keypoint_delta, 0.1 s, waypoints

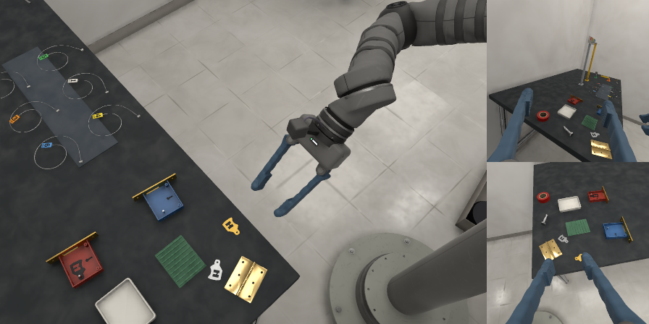R 56 645 287, -56 72 -41, -62 -3 78, 50. L 70 525 -46, -93 7 36, 36 1 93, 124. Camera 799, 0 87 49, 100 0 0

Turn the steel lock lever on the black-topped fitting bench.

R449523444507519521518521529 L500500500501500500500500500
